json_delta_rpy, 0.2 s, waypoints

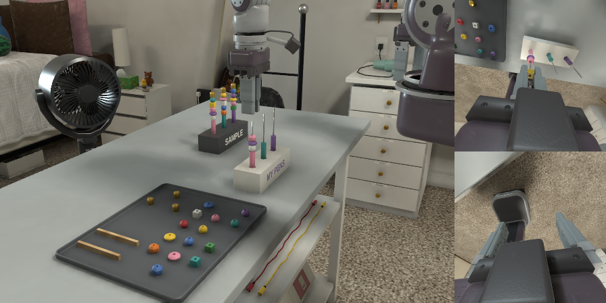R 313 -270 997, 0 0 -100, 0 -100 0, 94. L 454 168 968, 0 0 -100, 31 -95 0, 13. Base. Camera -163 826 1206, 68 -65 -35, -69 -72 -1

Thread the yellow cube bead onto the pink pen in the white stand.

{"left": {"position": {"x": -0.5, "y": -0.3, "z": -1.8}, "grip": 0.11}, "base": {"forward": 0.0, "left": -0.2, "turn_left": 0.0}}
